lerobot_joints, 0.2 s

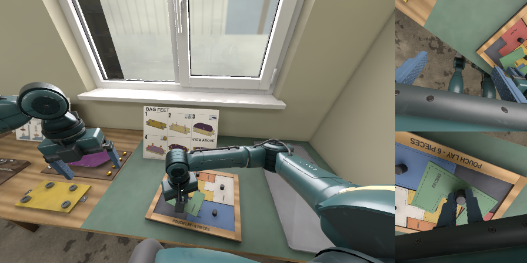R joints 62 25 -82 110 65 -94 -100, 363 -49 90, -1 0 -100, -4 100 0, 17. L joints 96 45 -85 107 96 -97 62, 437 181 274, 0 0 -100, 0 -100 0, 110. Torso joints 391. Base. Head -18 36. Camera 113 -27 585, 77 -25 -59, -31 -95 0
{"right_j1.pos": 62.2, "right_j2.pos": 25.3, "right_j3.pos": -82.3, "right_j4.pos": 110.3, "right_j5.pos": 65.4, "right_j6.pos": -94.3, "right_j7.pos": -100.0, "right_grip.pos": 15, "left_j1.pos": 95.6, "left_j2.pos": 45.1, "left_j3.pos": -85.0, "left_j4.pos": 106.8, "left_j5.pos": 96.4, "left_j6.pos": -97.5, "left_j7.pos": 62.4, "left_grip.pos": 100, "t1.pos": 391.4, "forward.pos": 0.0, "left.pos": 0.0, "turn_left.pos": 0.0, "pan.pos": -18.1, "tilt.pos": 36.0}

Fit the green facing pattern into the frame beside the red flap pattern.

{"right_j1.pos": 63.2, "right_j2.pos": 18.8, "right_j3.pos": -84.2, "right_j4.pos": 103.6, "right_j5.pos": 65.0, "right_j6.pos": -92.4, "right_j7.pos": -109.0, "right_grip.pos": 0, "left_j1.pos": 95.6, "left_j2.pos": 45.1, "left_j3.pos": -84.9, "left_j4.pos": 106.8, "left_j5.pos": 96.4, "left_j6.pos": -97.4, "left_j7.pos": 62.4, "left_grip.pos": 100, "t1.pos": 391.4, "forward.pos": -0.1, "left.pos": -0.1, "turn_left.pos": 0.0, "pan.pos": -18.1, "tilt.pos": 36.0}
